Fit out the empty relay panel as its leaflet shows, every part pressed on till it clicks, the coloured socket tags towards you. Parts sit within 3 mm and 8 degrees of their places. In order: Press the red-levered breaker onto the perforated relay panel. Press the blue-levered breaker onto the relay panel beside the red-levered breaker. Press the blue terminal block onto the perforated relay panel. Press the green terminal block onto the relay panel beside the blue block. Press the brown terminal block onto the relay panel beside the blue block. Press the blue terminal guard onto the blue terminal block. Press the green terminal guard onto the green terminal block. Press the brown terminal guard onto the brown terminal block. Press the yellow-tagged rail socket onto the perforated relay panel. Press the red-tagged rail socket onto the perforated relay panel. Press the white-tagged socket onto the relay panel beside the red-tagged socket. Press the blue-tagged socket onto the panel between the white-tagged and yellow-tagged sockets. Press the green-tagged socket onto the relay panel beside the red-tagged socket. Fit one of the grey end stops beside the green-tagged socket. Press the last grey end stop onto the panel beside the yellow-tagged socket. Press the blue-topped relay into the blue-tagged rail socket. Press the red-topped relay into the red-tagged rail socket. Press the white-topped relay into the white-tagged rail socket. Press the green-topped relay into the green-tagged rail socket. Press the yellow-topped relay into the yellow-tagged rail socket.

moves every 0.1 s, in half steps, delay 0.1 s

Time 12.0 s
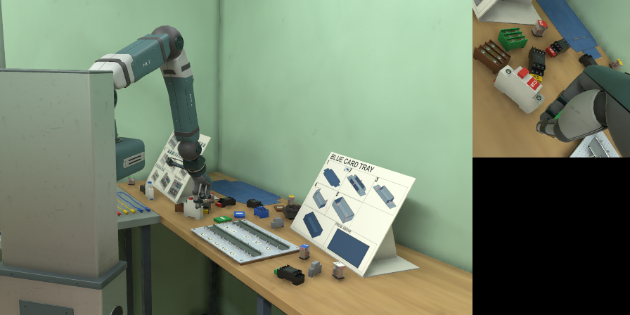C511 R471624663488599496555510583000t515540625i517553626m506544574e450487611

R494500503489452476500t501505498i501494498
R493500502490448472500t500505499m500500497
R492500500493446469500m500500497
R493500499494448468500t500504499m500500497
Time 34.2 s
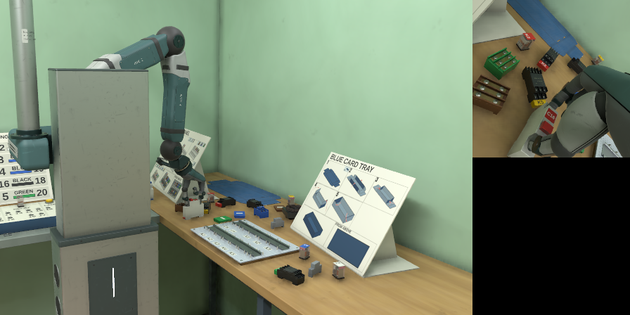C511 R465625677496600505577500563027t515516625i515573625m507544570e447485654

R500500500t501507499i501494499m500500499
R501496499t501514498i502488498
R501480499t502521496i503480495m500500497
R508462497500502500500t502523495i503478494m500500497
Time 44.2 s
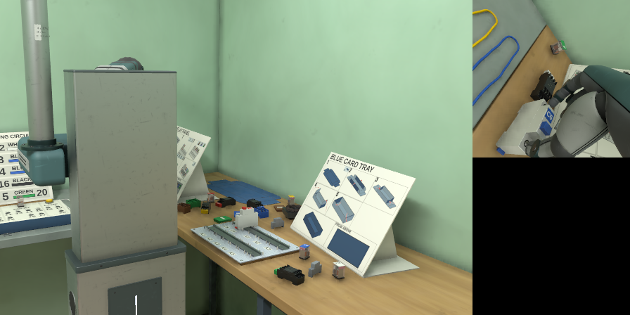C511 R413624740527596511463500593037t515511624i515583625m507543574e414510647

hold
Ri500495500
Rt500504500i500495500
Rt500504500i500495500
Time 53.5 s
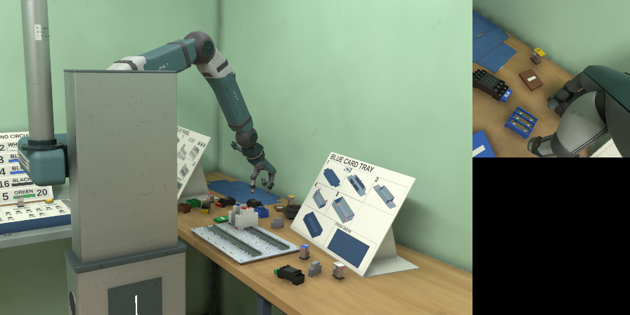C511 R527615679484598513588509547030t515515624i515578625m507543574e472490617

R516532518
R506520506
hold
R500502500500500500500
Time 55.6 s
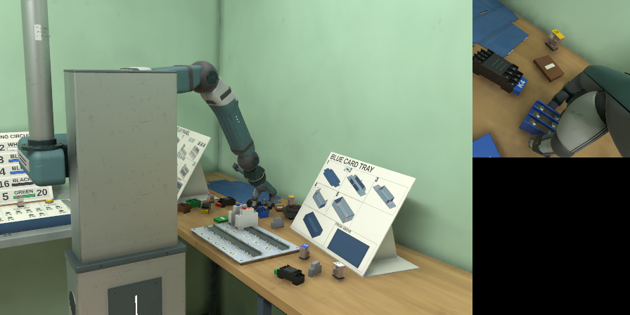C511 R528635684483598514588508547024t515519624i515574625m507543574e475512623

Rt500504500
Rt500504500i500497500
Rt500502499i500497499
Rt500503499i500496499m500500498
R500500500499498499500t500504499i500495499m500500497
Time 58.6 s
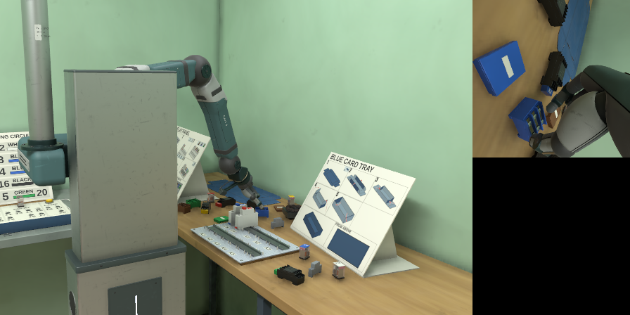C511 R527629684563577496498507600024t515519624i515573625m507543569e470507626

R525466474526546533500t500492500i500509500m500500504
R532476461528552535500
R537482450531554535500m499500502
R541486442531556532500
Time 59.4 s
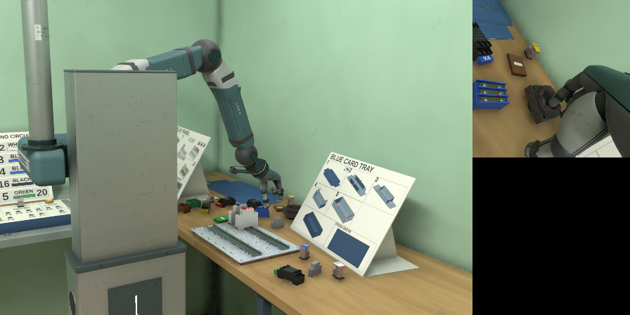C511 R539620665518598506571483568039t515509624i515584625m506543574e478496614

R532492431535556527500
R529492434536556526500
R524494440536556526500
R520498447535552525500
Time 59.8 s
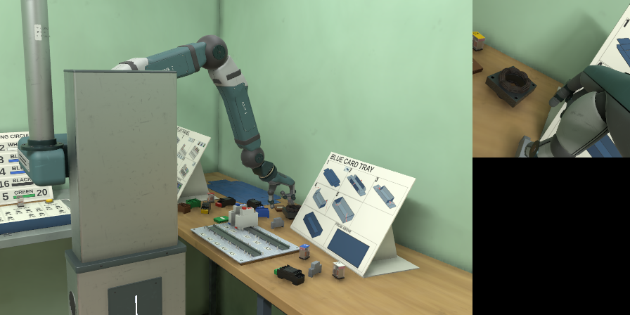C511 R544619652505596528595488528039t515509624i515584625m506543574e483494607

R513498463530544520500
R508500477526534516500
R505500489514520508500
hold
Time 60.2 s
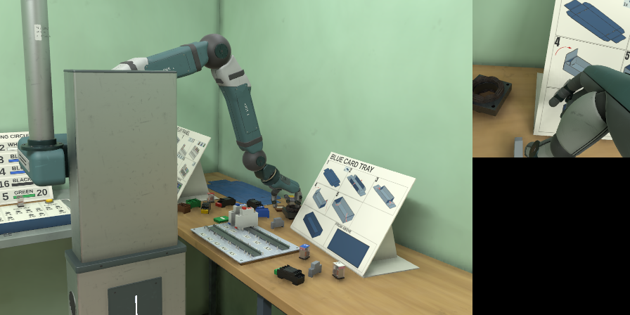C511 R547618646503588547600499496039t515509624i515584625m506543574e485493602

hold
hold
R499500499500500500500 B504500500
B515500500
B531500500
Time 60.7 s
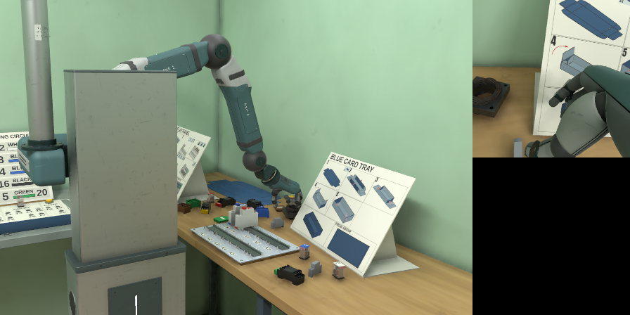C511 R546618646503588547600500495039t515509624i515584625m506543574e485493602

R497500506 B544500501
B552500501
B554500501
B551500501
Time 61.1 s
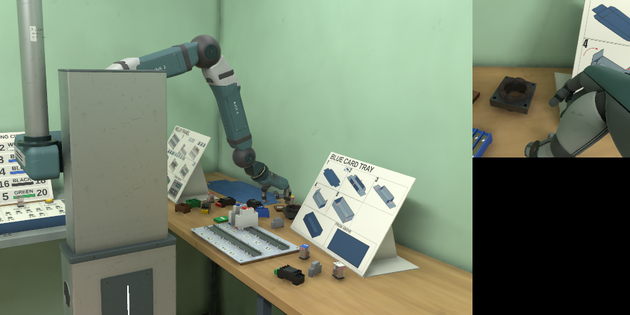C511 R537618661503588547600500495039t515509624i515584625m506543574e476493617

B542500501
B528500500
B512500500
hold
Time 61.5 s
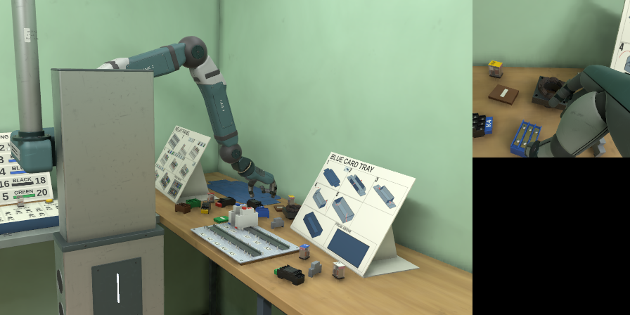C511 R527618678503588547600499495039t515509624i515584625m506543574e466493633

hold
hold
hold
hold
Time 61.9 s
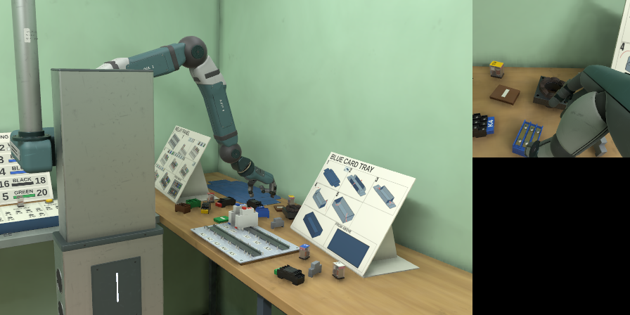C511 R528618677503588547600500495039t515509624i515584625m506543574e466493633

hold
R503526514494492500500
R508552527489486500500
R506562522489488500500
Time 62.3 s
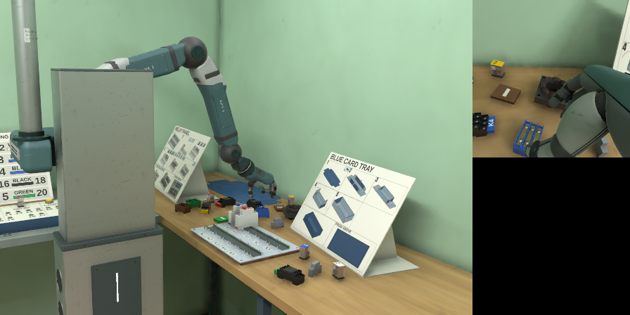C511 R528620679502589546600499498039t515509624i515584625m506543574e467495634

R505556513494492500500
R502546504497496500500
R500534500
R500520500
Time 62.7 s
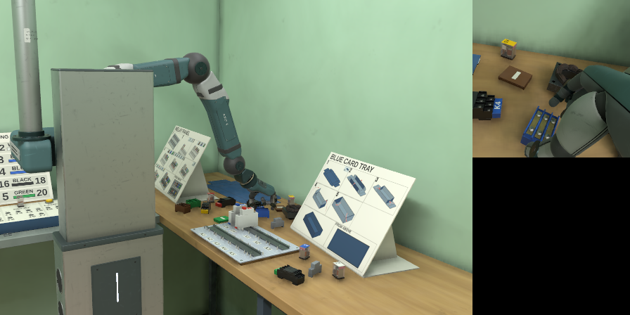C511 R529633682498591540600500504039t515509624i515584625m506543574e469506637

hold
hold
hold
Rt500505500i500495500
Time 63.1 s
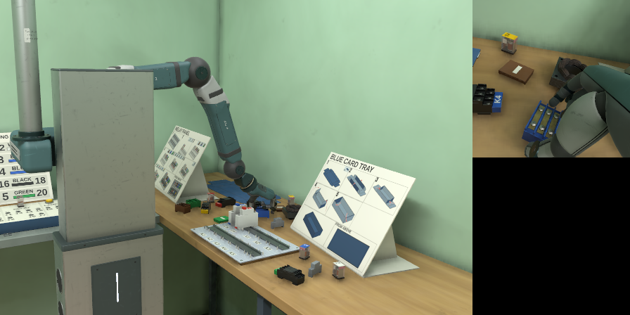C511 R529635682498591540600500504039t515509624i515584625m506543574e469509637

R500500500499498499500
R500498503487488499500t500505500i500495500
R502498504477474498500t500504500i500495500
R502498507467462494500t500503500
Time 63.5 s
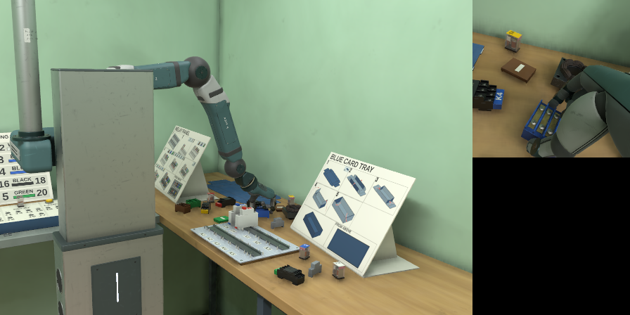C511 R529635682496594534599500511032t515514624i515579625m506543574e469508637

R500498508464454491500t500503500i500497500
R499498507464452488500t500501500
R499498507467450485500t500502500i500496500m500500499
R497498506467448482500t500503500m501500497
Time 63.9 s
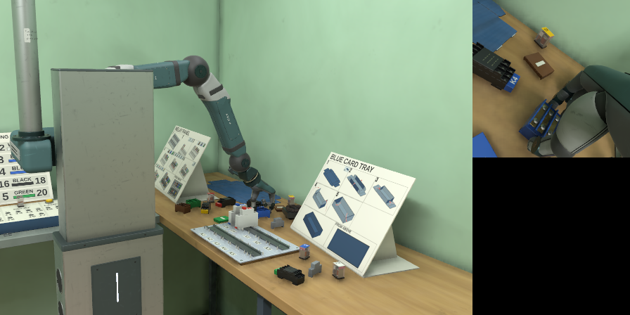C511 R529635682497600507590499544030t515515624i515577626m506543574e468508638

R494500506470448479500i500496500
R494500506473450477500t500504499i500496499m500500497
R493502504477454475500i501496499
R494502503481464479500
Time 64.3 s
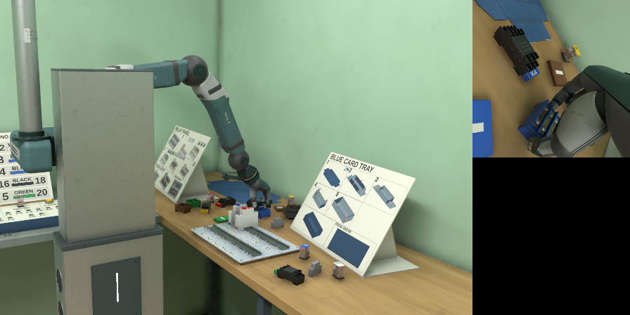C511 R529635683515598487567500574029t515515624i515575625m506543570e467507640

R496502502487476485500
R500502500500500500500
R501502499512524514500
R504500498512522514500
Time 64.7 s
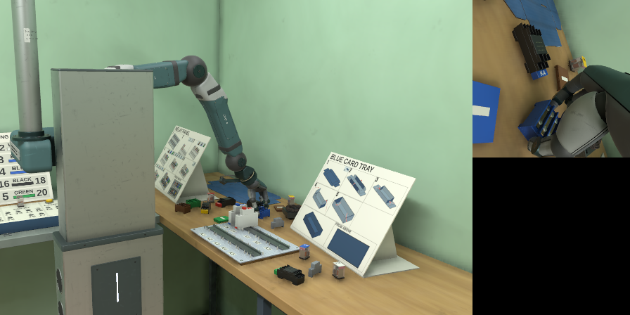C511 R528635683522596484560500580029t515515624i515575625m506543570e466508641

hold
hold
hold
Rt501510499i500492499
R499494499t502517498i501484497m500501498
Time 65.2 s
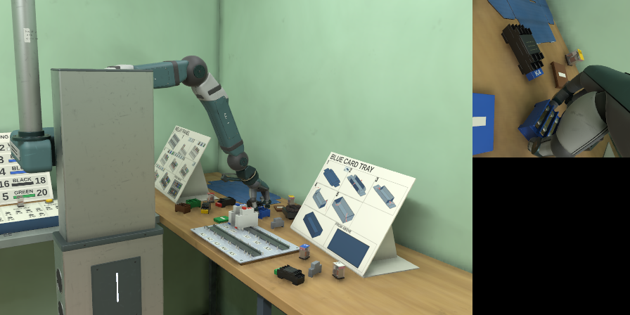C511 R529635683517598486565500576029t515515624i515575625m506543570e466508641

R491476495t502523496i502478495m500500497
R486454489
R474430478t502523496i503478495m500500497
R464410465499502501500m500500497
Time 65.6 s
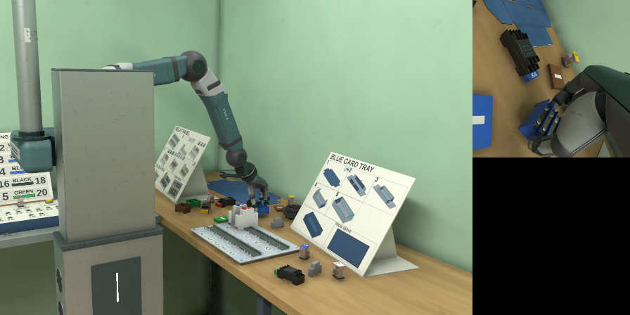C511 R527630682517598487565499576027t515517624i515574625m506543567e465502640

R464398451499504501500
R473402436499508501500m500501498
R494434411500514500500
R509470389500520500500
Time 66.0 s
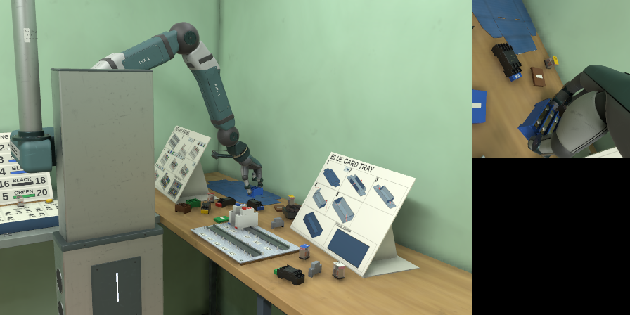C511 R520610672516598486567499574027t515517624i515574625m506544564e459480633

R499492380499522501500
R482500383499520501500
R471510403497516500500
R472518428499510499500
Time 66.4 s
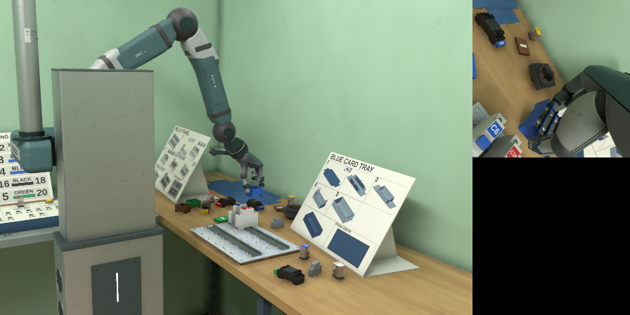C511 R518606648514598484578499563027t515517625i515574625m506545563e460473622

R485514458500506500500
R497506483
R500500494499500501500
hold
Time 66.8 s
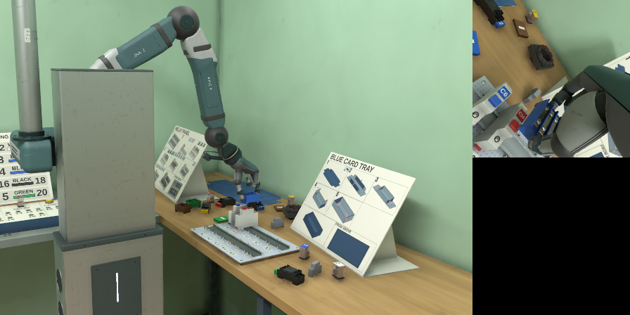C511 R514609638514598483581499559027t515517625i515574625m506545563e461473618

hold
R500500500 B499500500
B491500500
B476500500
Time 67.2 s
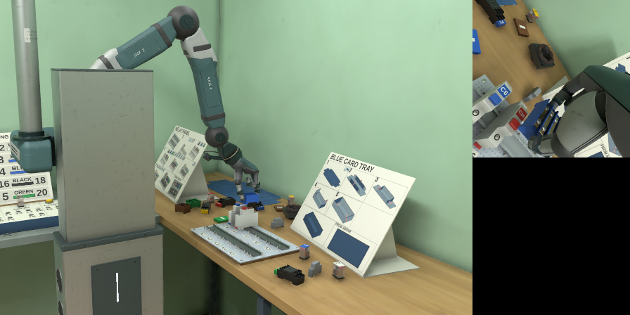C511 R514609638513598483581500559027t515517625i515574625m506545563e461473618

B461500500
B452500499
B451500499
B457500499
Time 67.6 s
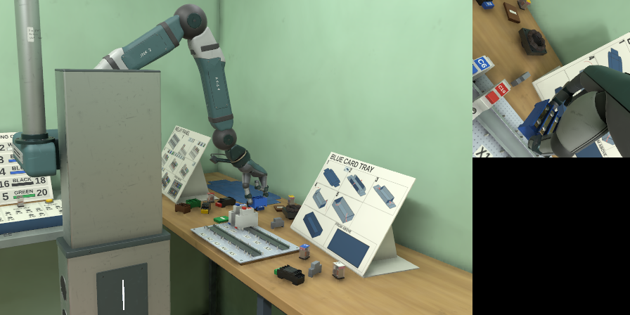C511 R522609625513598483581500559027t515517625i515574625m506545563e469473605

B469500500
B486500500
hold
hold
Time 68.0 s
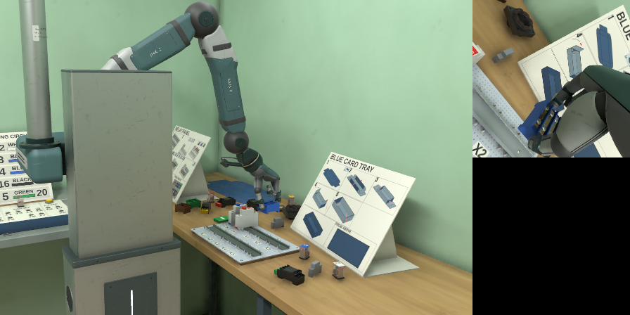C511 R530609613513598483581500559027t515517625i515574625m506545563e476473593

hold
hold
hold
hold
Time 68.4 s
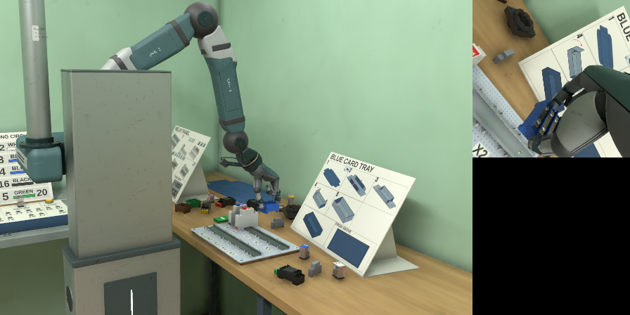C511 R529609613513598483581500559027t515517625i515574625m506545563e476473593

hold
hold
R500532500
R500562500501502501500
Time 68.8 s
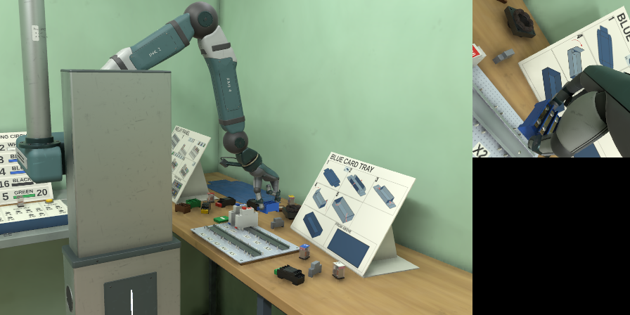C511 R529609613513598483581500559027t515517625i515574625m506545563e476473593

R503570500
R503564500
R500552500500500500500
R499538501
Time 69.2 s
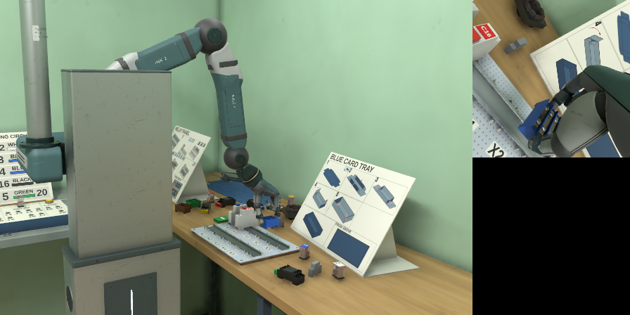C511 R529623613512598483581500558027t515517625i515574625m506545563e483484596

R500524500
R500514500
R499512499
R500510500
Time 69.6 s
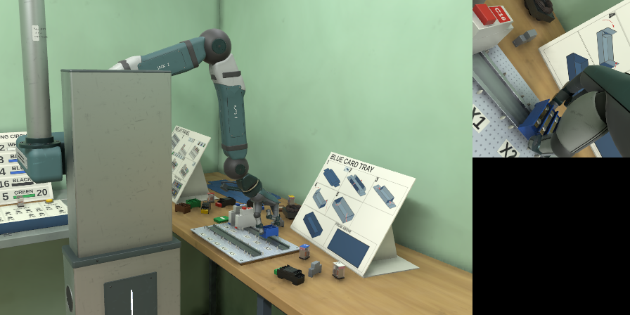C511 R529629613512598483581500558027t515517625i515574625m506545563e485490597

R500510500
R501510501
R501514501
R501518501
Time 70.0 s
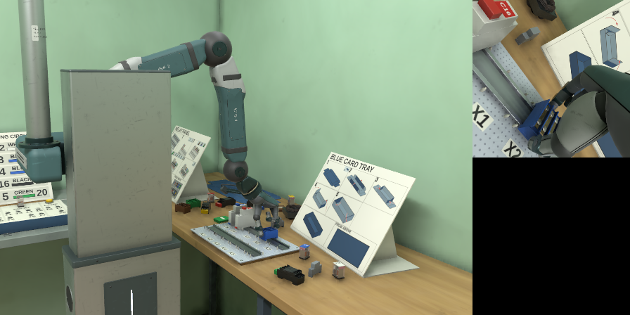C511 R529631613512598483581500558027t515517625i515574625m506545563e486492597

R501520501
R500522500
hold
hold
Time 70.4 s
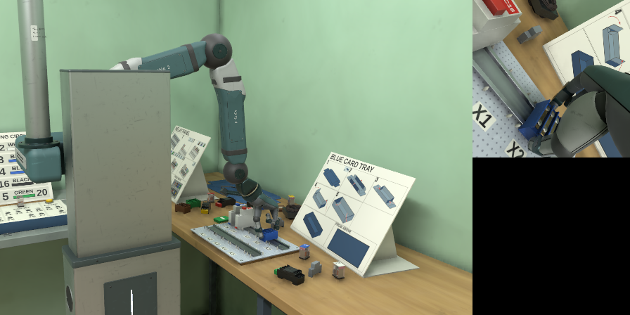C511 R529632614512598483581500558028t515516625i515573625m506545563e486494597

R500504500
R500496500
R500496500
hold
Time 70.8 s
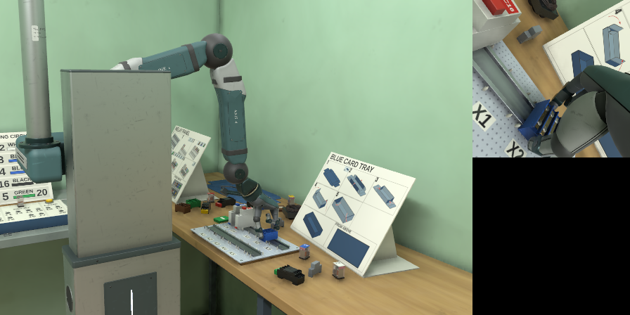C511 R529632613512598483581500558028t515516625i515573625m506545563e486493597

hold
hold
R500500500t501518497i502484497
R500496500t500506499i500494499
R500474500t500499500i500501500
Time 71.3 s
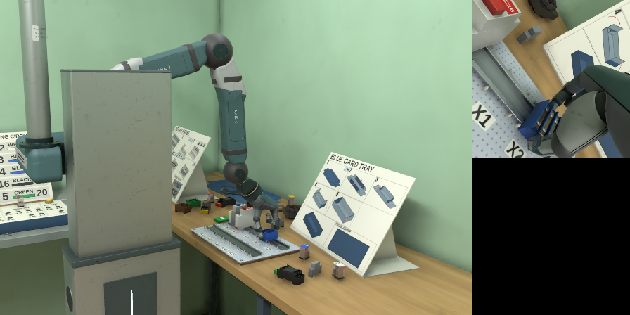C511 R529632613512598483581500558028t515516625i515574625m506545563e486493597

R497446503501502501500t500497500i500503500
R482424513509508503500t500495500i500505500
R460422528517514505500t500493500i500509500m500499505
R429440548520512505500t500495500m500500506
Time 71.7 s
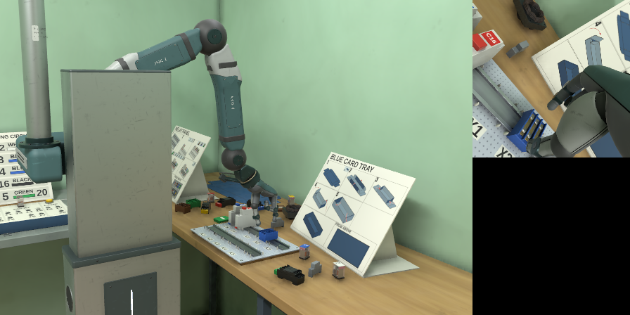C511 R526619616510599487584498555034t515512625i515578625m506545563e482484597

R404464563521504507500t500498500i500505500m500500506
R388482568521500507500m500500506
R386494568520496508500m500499505
R390500578519494509500
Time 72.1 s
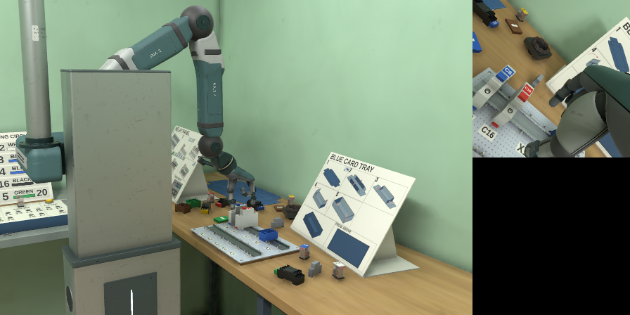C511 R506612629506600502586494551040t515509625i515584625m506544572e472474604

R402502591520494511500
R419504608520492514500
R435504620519492512500
R449502629516492512500
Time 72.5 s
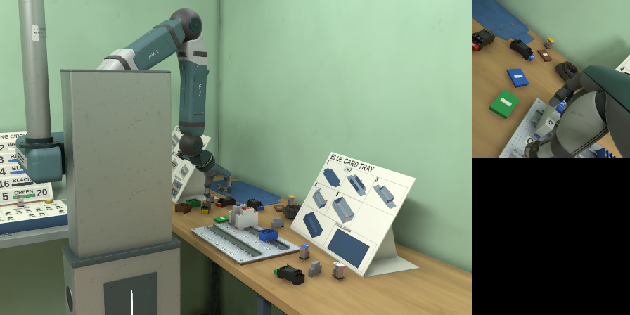C511 R487612650498599516583493555040t515509625i515584625m506543574e463474617

R459502633514492514500
R462504635513494512500
R461506634513494512500
R455514628514498514500
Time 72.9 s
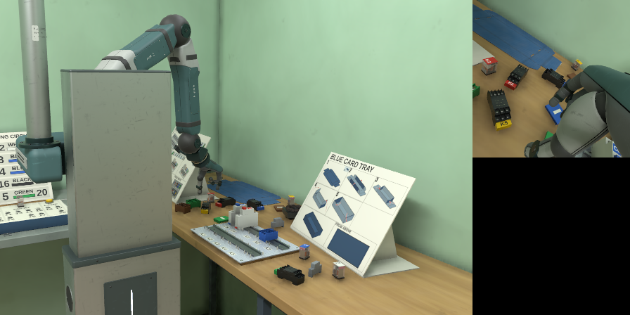C511 R478613678487596526581495558040t515509625i515584625m506543574e454478628

R452524617513500515500
R457536592513506515500
R469544562513510515500
R484532532509508511500
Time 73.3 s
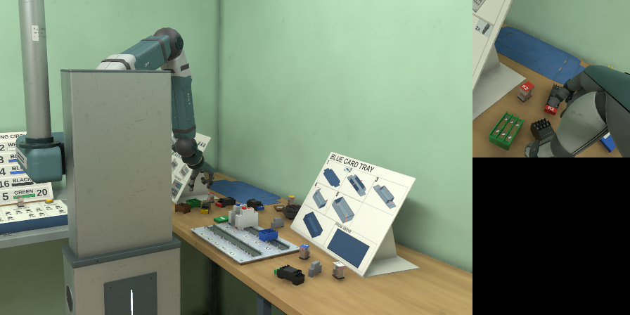C511 R469618700477591535583499556040t515509625i515584625m506543574e447487638

R493512510
hold
hold
R500502500
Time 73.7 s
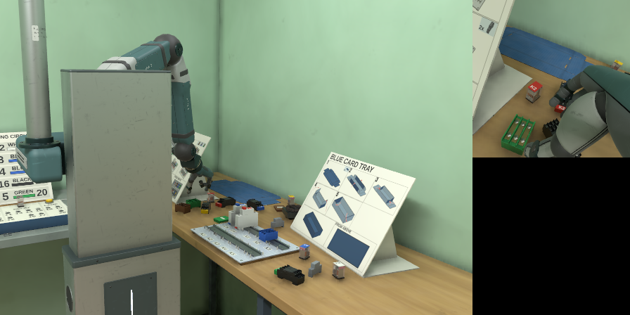C511 R467621703475589538584500554040t515509625i515584625m506543574e446491641

B504500500
B508500501
B508500501
hold
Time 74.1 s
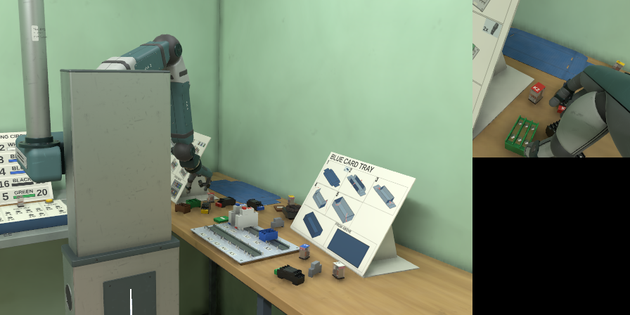C511 R466621705475589538584500554040t515509625i515584625m506543574e445492643

hold
hold
hold
hold
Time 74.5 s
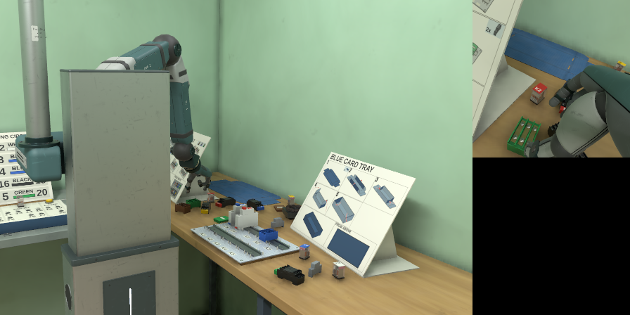C511 R466621705475589538584500554040t515509625i515584625m506543574e445492643

R489520514500496500500t500501500i500497500
R481540526499492499500t500508500i501490500m500500499
R484548523t500502500i500497500m500500501
R490548513500496500500t501511499i501490499m500500498
